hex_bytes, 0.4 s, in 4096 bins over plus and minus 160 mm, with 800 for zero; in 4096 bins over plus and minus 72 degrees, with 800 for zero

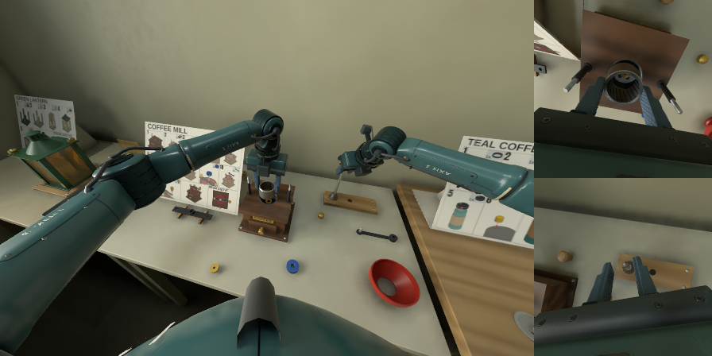R 272 392 488, -7 84 54, 99 0 13, 30. L 1 397 413, -1 100 0, 97 1 -26, 53. Base. Head -2 41. Camera 558, 0 66 75, 100 0 0

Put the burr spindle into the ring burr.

7EA80182F800800800B9F7FD8118258008008009B0800800800800800
